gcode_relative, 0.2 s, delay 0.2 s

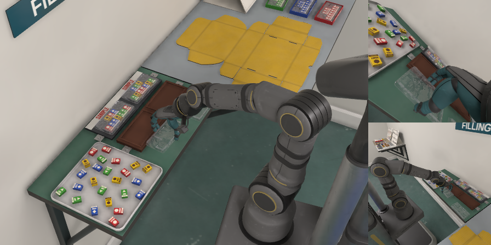R 396 -141 837, 0 0 -100, 97 -24 0, 58, tips 13 4 104, 18 74 105, 4 74 105. Base. Camera 72 717 1829, 21 -66 -72, -95 -31 1

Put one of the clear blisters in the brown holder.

G91 G1 X27.5 Y-4.3 Z-3.1 A0.1 B0.0 C1.5 S43.2
